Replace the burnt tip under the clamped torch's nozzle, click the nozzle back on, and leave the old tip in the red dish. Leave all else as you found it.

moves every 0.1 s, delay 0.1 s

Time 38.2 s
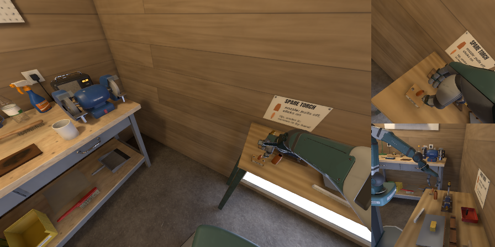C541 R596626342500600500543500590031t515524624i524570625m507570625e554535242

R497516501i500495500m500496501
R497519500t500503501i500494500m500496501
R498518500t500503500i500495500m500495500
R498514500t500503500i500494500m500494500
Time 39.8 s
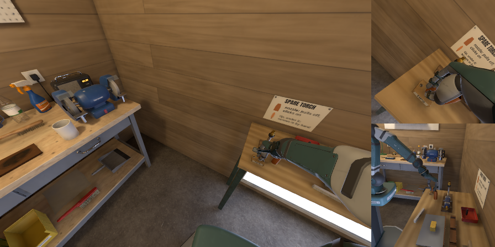C541 R595636342500600500542500591005t515535624i524554625m506556625e556535247

R500489500
R500488500i499495498m500495498
R500490500
R500492500
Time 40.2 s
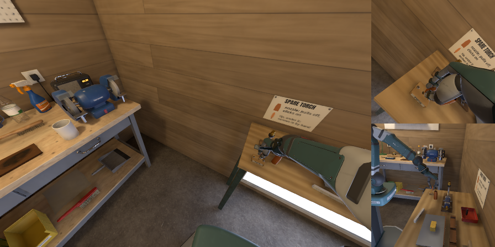C541 R595632342500600500542500591005t515535624i524554625m506556625e555535245

hold
hold
hold
R501490500
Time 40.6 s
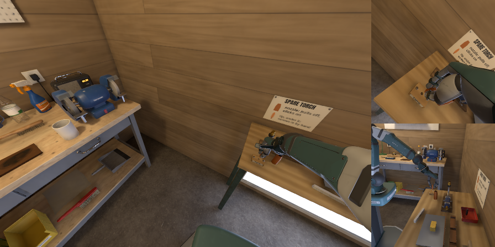C541 R595630342500600500542500591005t515535624i524554625m507556625e555535244

R502478501
R502464502
R503455504
R507450509
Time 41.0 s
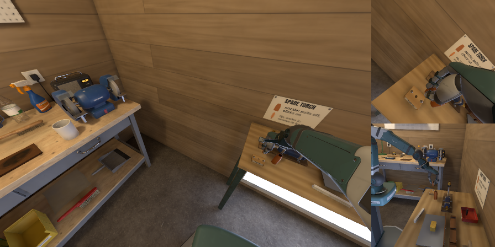C541 R595620343500600500542500591005t515535624i524554625m507556625e553535241

R514452516500501500500
R523466528500502500500
R531482537500503500500
R535495541500503500500t501510497i499495498m499494497
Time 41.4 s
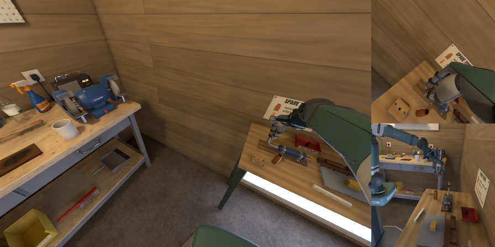C541 R602603351500600500543500590005t515535624i524554625m507556625e555535243

R533500538t501511496i499494498
R524507528501501499500t501512496
R515512517501501499500m500494497
R507512507m500493497
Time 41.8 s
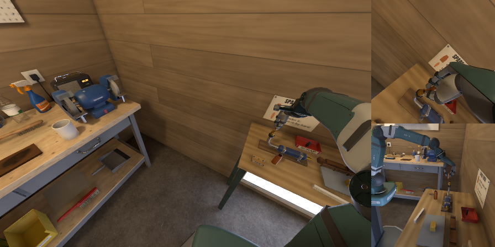C541 R614604365500600499546501589003t516536624i524553625m506556625e563538259

R502508502
R500504500
hold
hold
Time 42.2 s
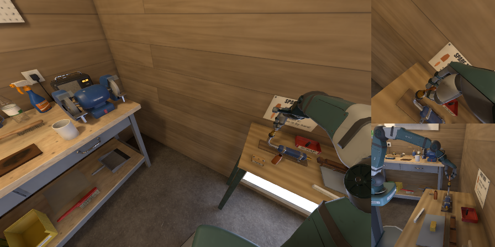C541 R615607367500600500546500589003t516536624i524553625m506556625e564538262

R500500500
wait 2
R500502500
R500504500
R500505500
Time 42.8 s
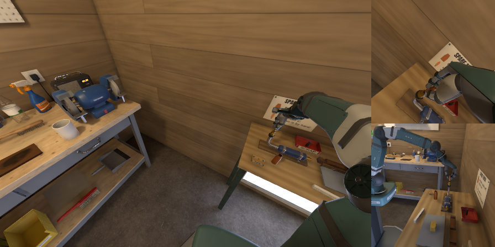C541 R615607367500600500546500589003t516536624i524553625m506556625e564538262

R500504500
R500503500
R500502500
hold
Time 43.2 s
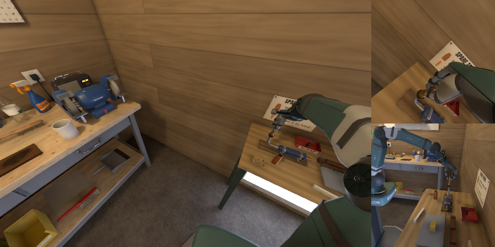C541 R615609367500600500546500589003t516537624i524553625m506556625e565539262

R501501500
Rt499510497i498495498m500492496
hold
hold
R500501499
hold
hold
R500500500
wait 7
Rt499507498i499496499m500495498
Rt500502499i500499499m500498499
Rt500499500i500501500m500501500
Rt500497500i500504500m500503500
Rt500497500m500504500
Rm500503500
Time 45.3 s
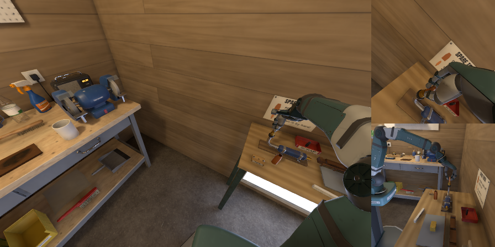C541 R615609367500600500546500589006t516535624i525555625m506558625e565539263

Rt500501500
Rt500501500
R498500501
R491501505500498500500
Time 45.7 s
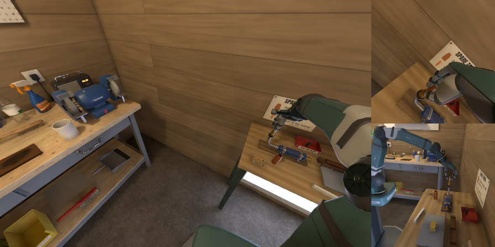C541 R615609367500600500546500589010t516534624i525558625m506561625e565539263

R486502506500497500500i500503500m500501500
R490502497
R499500486500501500500t499499500
R509499483500504500500
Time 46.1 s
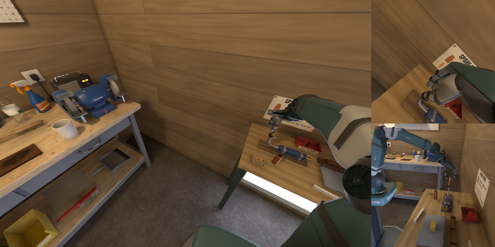C541 R611609367500600500544500590013t516534624i525560625m507564626e564538262

R517501486500505501500m499494498
R522501494499504501500m498488496
R521500504499503500500m499489496
R518501511500501500500m500495498
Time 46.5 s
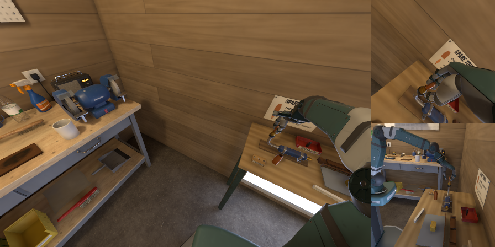C541 R617609364500600500548500588015t515533624i527565626m506561625e565538260

R506501516500499500500i497495498m500501500
R490500517500497500500i499499499m500503501
R483500512500496500500i499500500
R479501503500496500500t506503500
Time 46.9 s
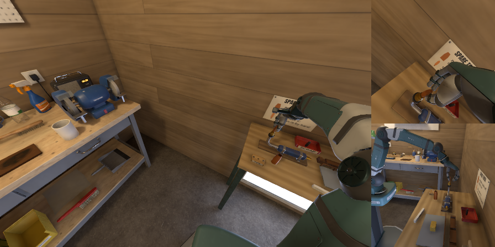C541 R617609370500600500546500589016t508529624i523560624m506561625e566540266

R479501496500497500500t511506501i500501501
R488500487t510508499
R499499481501502500500t502502500
R510500482500504500500t499500500
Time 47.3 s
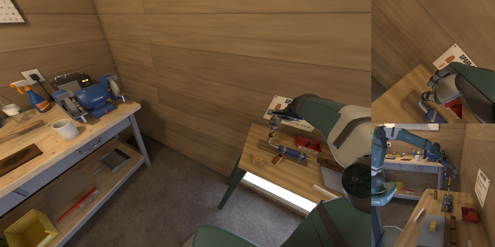C541 R611610367500600500544500590014t517533624i524561626m506564626e564538262

R518501486499505501500m500494499
R522502494499504501500m499488497
R521501503500503500500m500489497
R517501511500501500500i498494498m500496498
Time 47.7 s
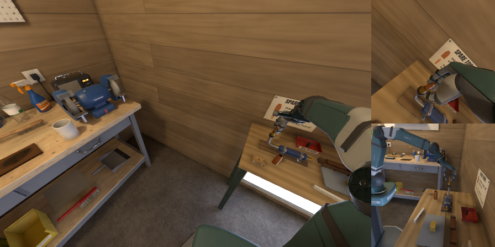C541 R617609364500600500548500588016t516532625i525566627m506561625e564538261

R505500517500499500500m500501500
R490500518500497500500
R483500512500496500500i500501500
R479501503500496500500m500501501
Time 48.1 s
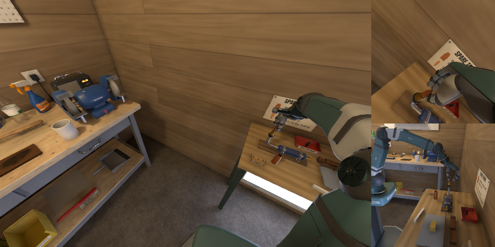C541 R617610370500600500546500589017t507528625i524560625m506560625e566540266

R478501495500497500500t512506500
R487500487t512509498
R499499481500502500500t503503499
R510500482500504500500t499500500
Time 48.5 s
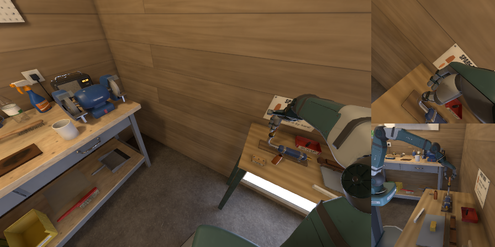C541 R611610367500600500544500590014t518534624i524561625m507563626e564538262

R518501486500505500500m499495498
R523502494499505500500m498489496
R522501503i499498500m499489496
R516501511499501500500t499500500i498494499m500497499
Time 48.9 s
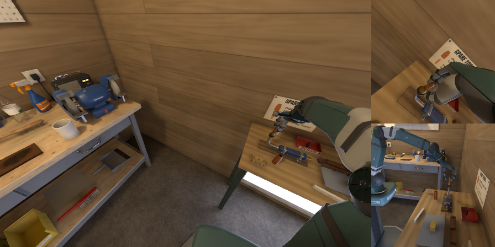C541 R617610364500600500548500588016t516532624i525566626m506561625e564538261

R504500517500499500500m500501501
R490500518500497500500
R483500512500496500500
R479501503501496500500t506503500
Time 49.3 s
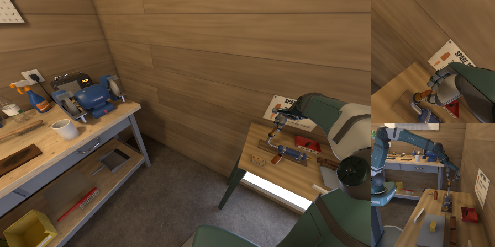C541 R617610370500600500546501589018t507528625i524561625m506561625e566540266

R478501495t511506500
R487500487t511509499
R499499481500501500500t503503499
R510500482500503500500t499500500
